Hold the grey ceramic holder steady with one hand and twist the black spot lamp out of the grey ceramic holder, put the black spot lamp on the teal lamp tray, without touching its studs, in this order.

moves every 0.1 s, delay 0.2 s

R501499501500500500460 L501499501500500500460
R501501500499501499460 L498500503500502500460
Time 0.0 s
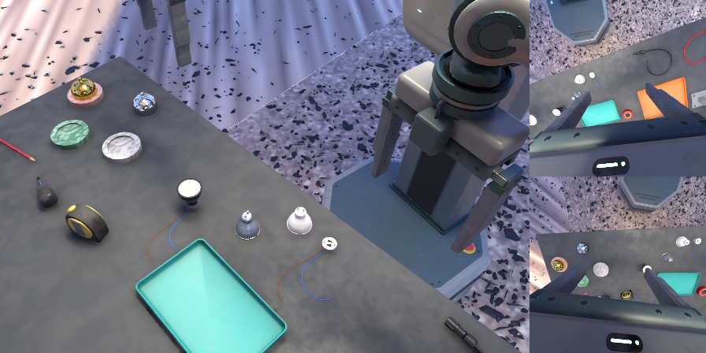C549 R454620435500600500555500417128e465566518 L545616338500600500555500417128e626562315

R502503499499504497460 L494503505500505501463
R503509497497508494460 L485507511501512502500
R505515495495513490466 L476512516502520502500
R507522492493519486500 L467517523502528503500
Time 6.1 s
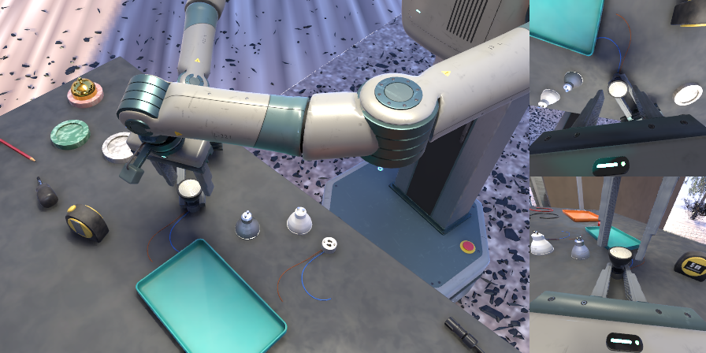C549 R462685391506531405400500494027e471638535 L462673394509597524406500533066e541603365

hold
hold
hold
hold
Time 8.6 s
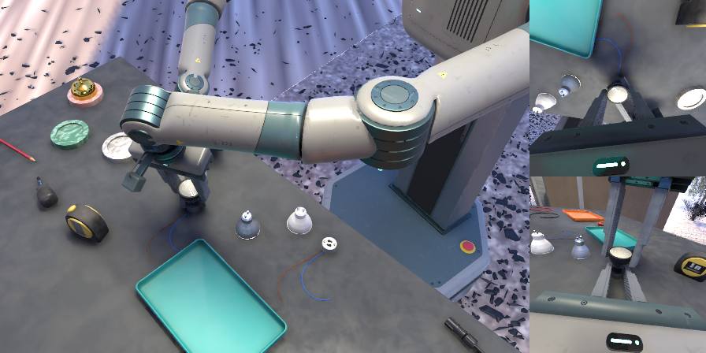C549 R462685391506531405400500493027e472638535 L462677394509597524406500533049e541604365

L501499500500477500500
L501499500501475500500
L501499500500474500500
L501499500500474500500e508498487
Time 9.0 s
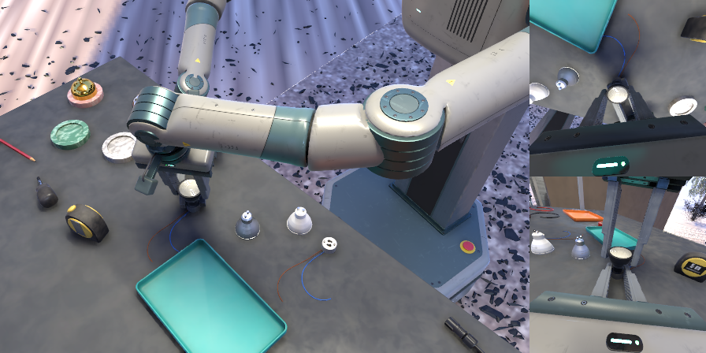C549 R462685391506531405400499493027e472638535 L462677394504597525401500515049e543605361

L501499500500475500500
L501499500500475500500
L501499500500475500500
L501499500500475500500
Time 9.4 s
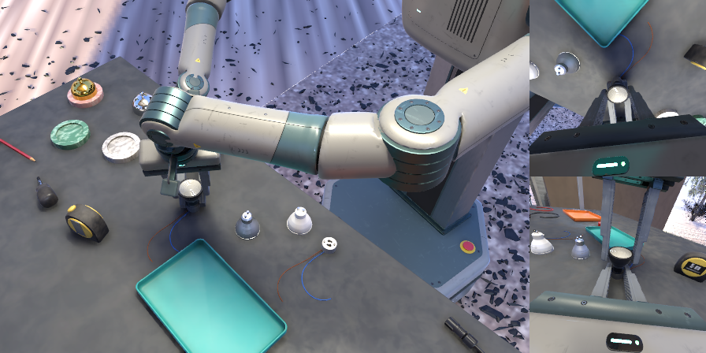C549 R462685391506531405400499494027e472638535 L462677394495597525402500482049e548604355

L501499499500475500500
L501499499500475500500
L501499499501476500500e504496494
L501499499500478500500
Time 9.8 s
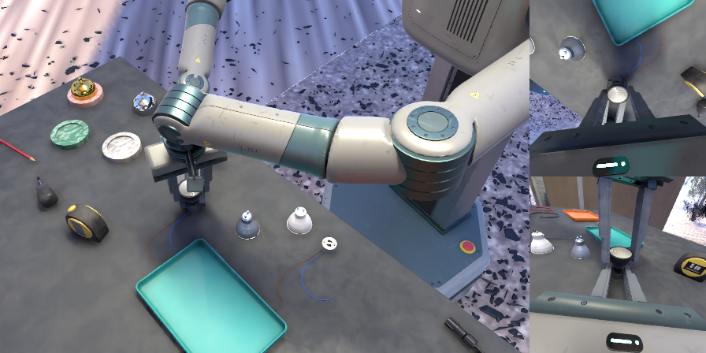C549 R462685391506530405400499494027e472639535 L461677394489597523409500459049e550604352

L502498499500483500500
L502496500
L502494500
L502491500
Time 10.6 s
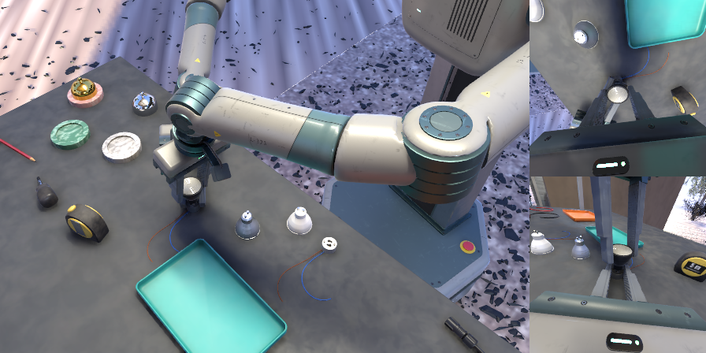C549 R461685391506531405400500494027e472638535 L461676394482597519425499434049e552601349

hold
hold
R502499500500500500525 L502492497499501500500
L503484494498502500500
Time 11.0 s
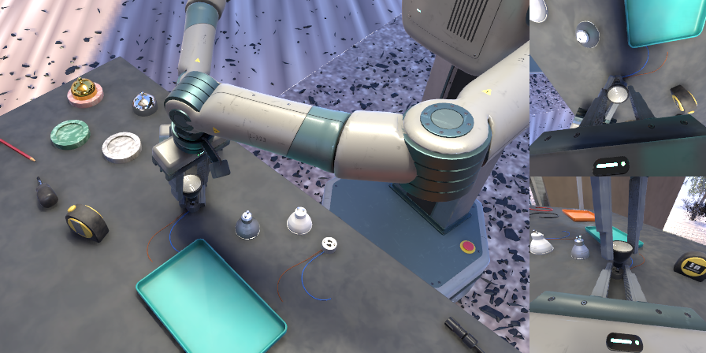C549 R461685391506531405400500494027e472638535 L461674394483597519425500434049e552600349

L506475487493507500500
R501498501 L509470479488511500500
R501496504 L512471472483516500500
R500494509 L514476467480519499500e503470499
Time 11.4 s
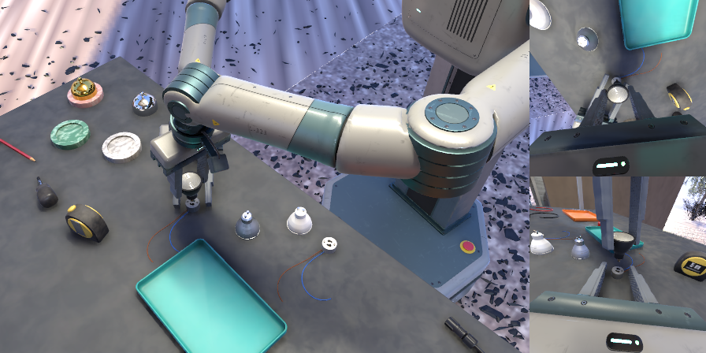C549 R462685391506531405400500494052e472638535 L462669391483597516422497438049e552598348

R500490518 L515483463478520499500
R499486526 L515489460477521499500
R499478531 L515494458477521500500
R499470532 L515498457477522500500
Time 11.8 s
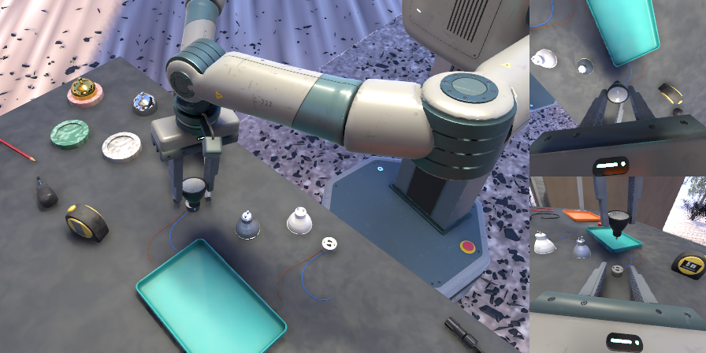C549 R461683395506531405400500494052e472637538 L466662381485599498411485457049e553588347

R499462530 L515502457476522500500
R500459527 L514505458476522499500e510489492
R500463521 L514507458476522499500
R501472515 L514510459476522499500
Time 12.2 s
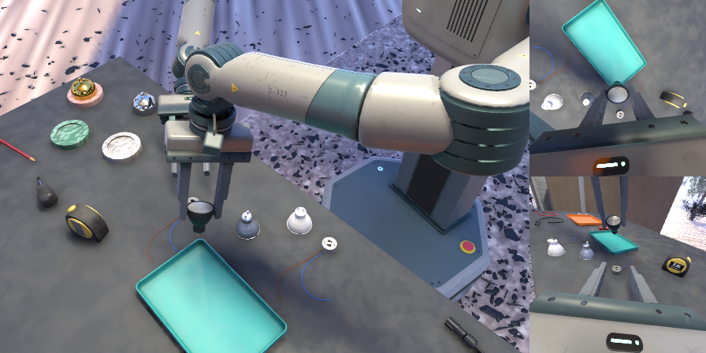C549 R460672406505531405400500494052e471627550 L470662365481594473403477489049e558582343

R501482508 L513511461477522500500
L512514462477522500500
R501495501 L511515464477522500500
L511517466477522500500
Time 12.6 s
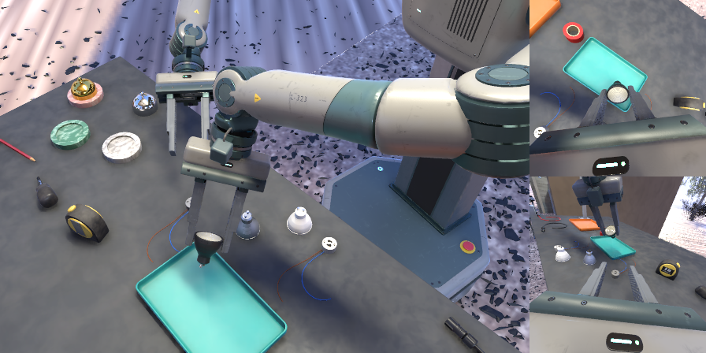C549 R460666410506531405400500494052e471621554 L474665354473586457404478515049e560580341

L510519469477521500500
L509520471477521500500
L508522473478521500500
L507521476479520500500e513526487
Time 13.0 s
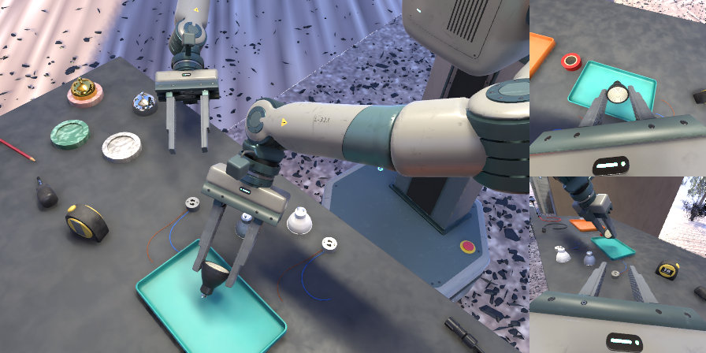C549 R460665410506531405400500494052e471621555 L476671343461573444411485543049e564582337

L506518482483516500500e512529488
L505513487488512500500e512526489
L503507492493507500500e508518493
Le503511497
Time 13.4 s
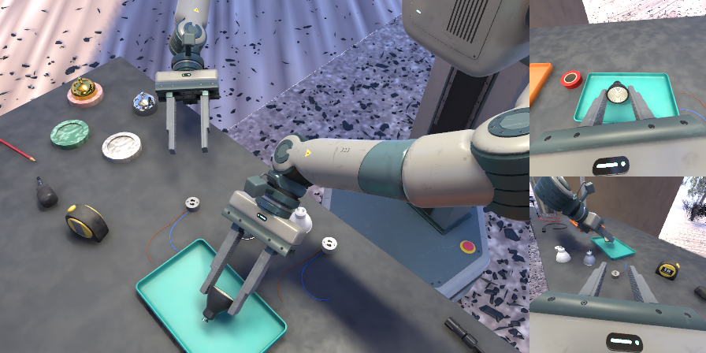C549 R460665410506531405400500494052e471621555 L478678335449561439422497563049e568588333

L501500499498501501500
hold
hold
hold
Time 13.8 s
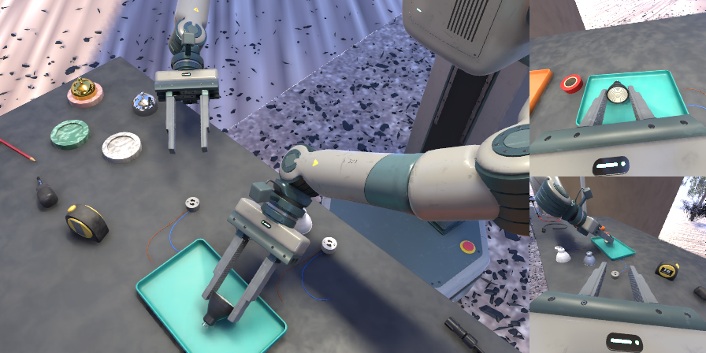C549 R460665410506531405400500494052e471621555 L478680334446557439425500566049e570593331

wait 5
L501500500
L501502500
L501504500
L501506500
L501506500
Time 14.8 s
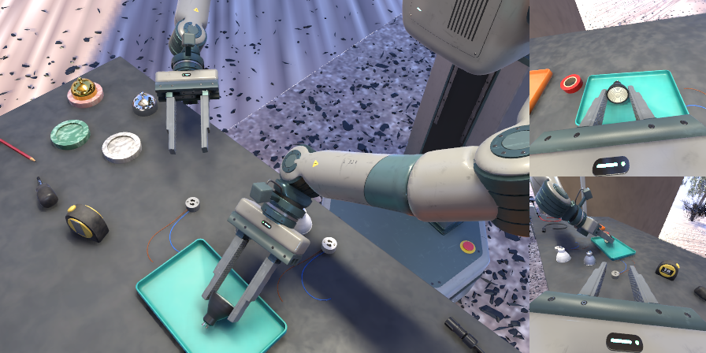C549 R460665410506531405400500494052e471621555 L478680334446557438425500566049e570593331

L501506500
L501505500
L501504500
L501503500
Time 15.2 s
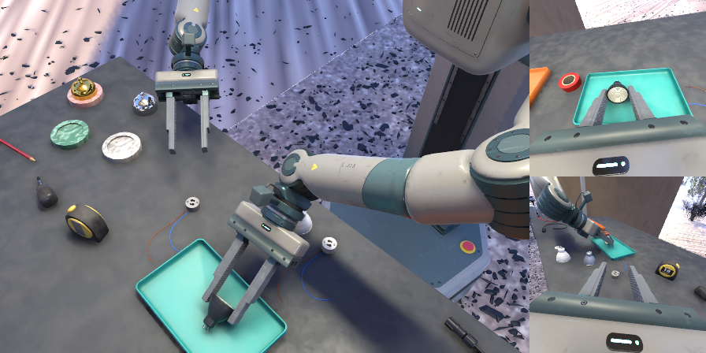C549 R460665410506531405400500494052e471621555 L478682334446557438425500566049e570595332

L501503500
L501503500
L502503500
L501499500
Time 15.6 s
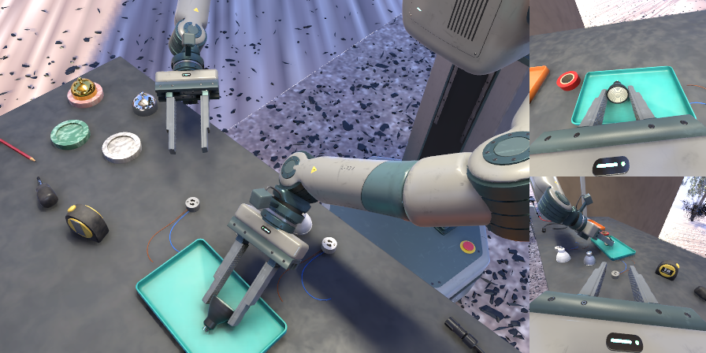C549 R460665410506531405400500494052e471621555 L478684334446557438425500566049e569596332

hold
hold
hold
hold
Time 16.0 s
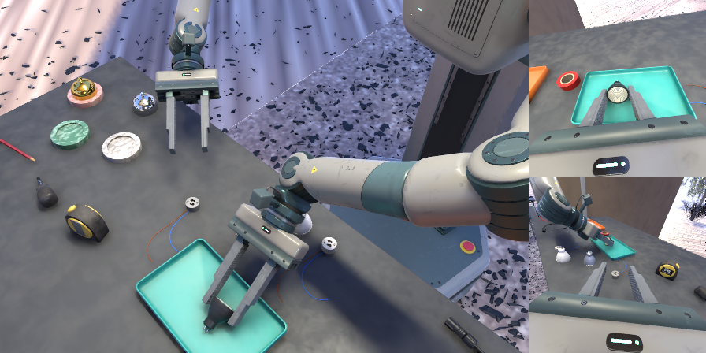C549 R460665410506531405400500494052e471621555 L478684334446557438425500566049e569596332

hold
L502499500500500500526
hold
hold
hold
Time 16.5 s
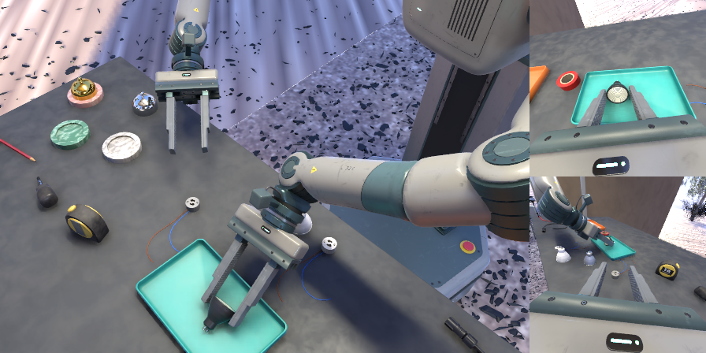C549 R460665410506531405400500494052e471621555 L478684334446557438425500566069e569596332

L501499500
hold
L501498500
L503495502
L505488504
L507479507
L509470509
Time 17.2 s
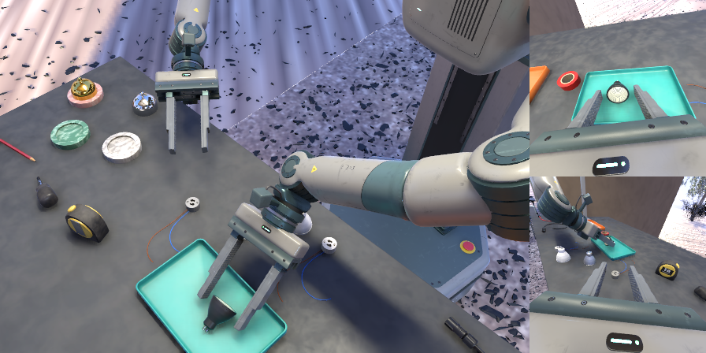C549 R460665410506531405400500494052e471621555 L479683334446557438425500566075e569596332

L510460511
L511452512
L511448512
L511451510e508464499
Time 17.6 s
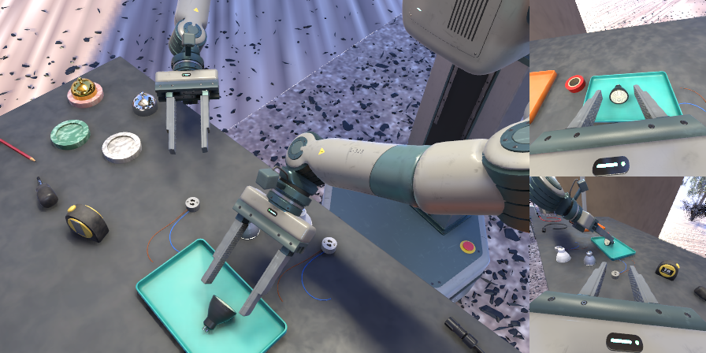C549 R460665410506531405400500494052e471621555 L481673337446557438425500566075e571590331

L508460508e506471500
L506472505
hold
L502493501
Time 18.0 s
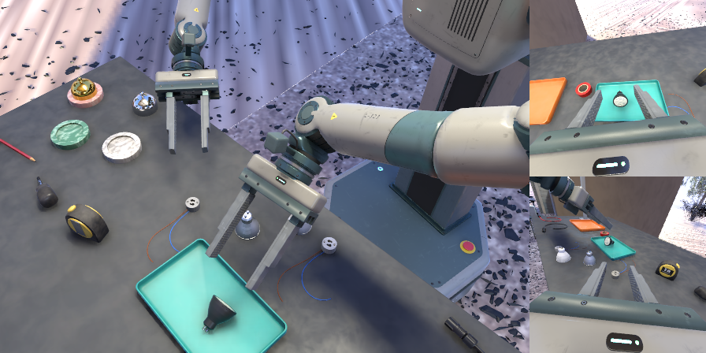C549 R460665410506531405400500494052e471621555 L484658340446557439425500566075e574579330

hold
hold
hold
hold
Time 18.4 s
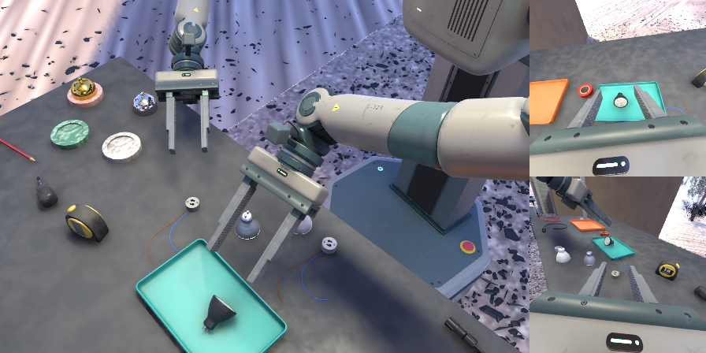C549 R460665410506531405400500494052e471621555 L484656341446557438425500566075e574577330

hold
hold
hold
hold
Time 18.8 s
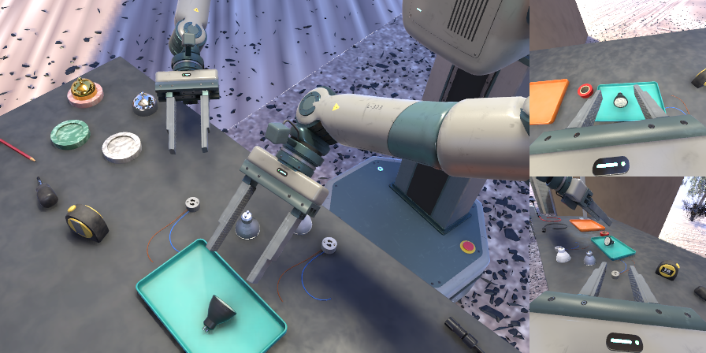C549 R460665410506531405400500494052e471621555 L484656341446557438425500566075e574577330

hold
hold
hold
hold
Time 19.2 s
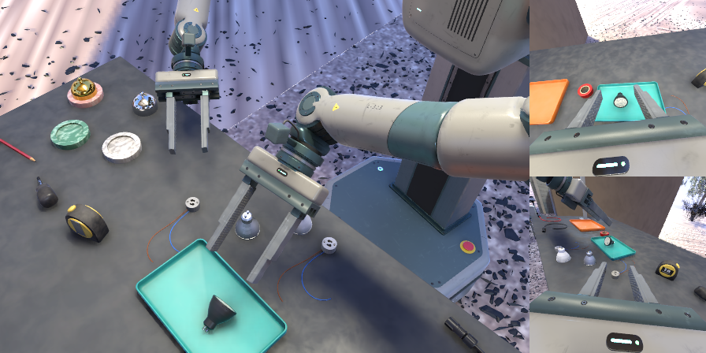C549 R460665410506531405400500494052e471621555 L484656341446557438425500566075e574577330

done
